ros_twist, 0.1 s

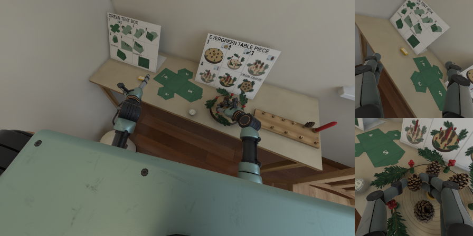R 597 -144 75, 72 40 -56, 49 -87 1, 23, tips 0 -20 144, 12 18 146, -12 22 147. L 513 331 211, 86 34 -38, 49 -73 47, 126, tips 0 75 145, 12 -74 147, -12 -74 147. Base. Camera 111 16 735, 45 11 -89, 24 -97 0

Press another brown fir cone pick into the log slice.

right_twist: {linear: {x: 0.007, y: -0.001, z: 0.010}, angular: {x: 0.00, y: 0.00, z: 0.00}}
right_gripper: {position: 0.010}
right_thumb: {thumb_x: 0.000, thumb_y: -0.130, thumb_z: 0.055}
right_index: {index_x: 0.000, index_y: 0.100, index_z: 0.041}
right_middle: {middle_x: 0.000, middle_y: 0.116, middle_z: 0.041}
left_twist: {linear: {x: 0.005, y: -0.001, z: -0.002}, angular: {x: 0.00, y: 0.00, z: 0.00}}
left_gripper: {position: 0.126}
left_thumb: {thumb_x: 0.000, thumb_y: 0.000, thumb_z: 0.000}
left_index: {index_x: 0.000, index_y: 0.000, index_z: 0.000}
left_middle: {middle_x: 0.000, middle_y: 0.000, middle_z: 0.000}
cmd_vel: {linear: {x: 0.000, y: 0.000}, angular: {z: 0.00}}
